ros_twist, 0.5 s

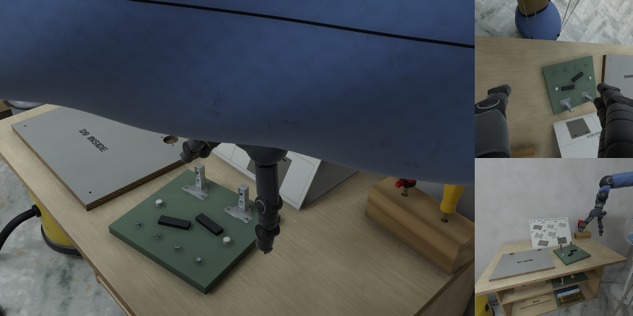R 443 -388 202, 5 31 -95, 55 79 28, 152, tips 0 -92 177, 15 90 178, -15 90 178. Base. Camera -70 -589 662, 76 28 -59, 33 -94 -1

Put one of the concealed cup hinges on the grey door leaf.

twist: {linear: {x: 0.023, y: 0.056, z: -0.018}, angular: {x: 0.04, y: 0.02, z: 0.05}}
gripper: {position: 0.152}
thumb: {thumb_x: 0.000, thumb_y: 0.000, thumb_z: 0.000}
index: {index_x: 0.000, index_y: 0.000, index_z: 0.000}
middle: {middle_x: 0.000, middle_y: 0.000, middle_z: 0.000}
cmd_vel: {linear: {x: 0.000, y: 0.000}, angular: {z: 0.000}}
